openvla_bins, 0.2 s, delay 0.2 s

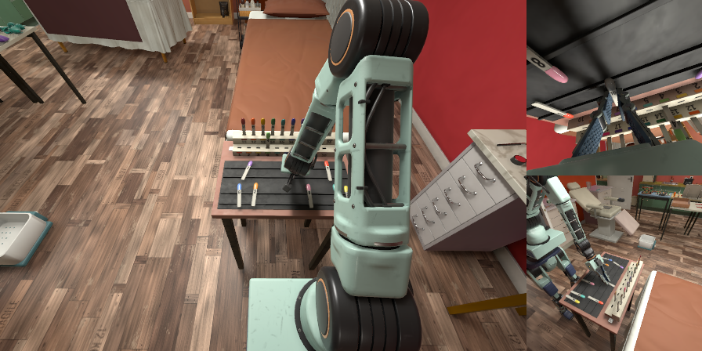R 123 -28 884, 8 4 100, -99 -11 9, 13. Base. Camera 713, 0 -61 -80

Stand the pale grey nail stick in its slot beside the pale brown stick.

127 124 123 128 127 136 15 128 128 128
